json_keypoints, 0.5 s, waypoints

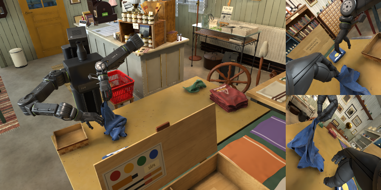R 571 -130 140, 8 25 -97, 26 93 26, 48, tips 12 9 104, 18 70 105, 3 70 105, -10 70 102, -23 72 92. L 453 -19 206, 14 -5 -99, -95 27 -15, 0, tips 10 -40 103, 18 -39 104, 3 -43 106, -11 -38 102, -23 -40 92. Base. Camera 1544 -347 888, -75 41 -52, 51 85 -8
{"right": {"points": [561.2, -160.1, 255.4, 561.9, -161.8, 130.7, 579.3, -98.4, 148.5], "thumb": [12.3, 9.1, 104.4], "index": [17.5, 69.6, 105.3], "middle": [3.1, 70.1, 105.3], "ring": [-10.1, 70.2, 101.8], "little": [-23.2, 71.7, 92.1]}, "left": {"points": [435.7, -12.9, 324.9, 443.2, -16.1, 204.7, 462.2, -21.5, 207.7], "thumb": [10.0, -39.8, 102.7], "index": [17.8, -38.6, 104.1], "middle": [3.4, -42.6, 105.8], "ring": [-10.5, -38.5, 102.4], "little": [-23.0, -40.1, 92.1]}, "base": [0.0, 0.0, 0.000]}

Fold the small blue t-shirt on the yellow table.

{"right": {"points": [540.2, -196.7, 277.9, 544.8, -187.9, 153.6, 566.5, -127.7, 177.4], "thumb": [12.4, 9.3, 104.4], "index": [17.4, 69.4, 105.3], "middle": [3.1, 70.3, 105.4], "ring": [-10.1, 70.4, 101.8], "little": [-23.0, 71.4, 92.0]}, "left": {"points": [440.2, 29.8, 369.6, 456.5, 22.3, 250.5, 474.5, 14.9, 255.1], "thumb": [19.2, -73.7, 78.0], "index": [15.1, -19.3, 92.3], "middle": [4.9, -30.2, 98.5], "ring": [-10.5, -39.1, 102.2]}}
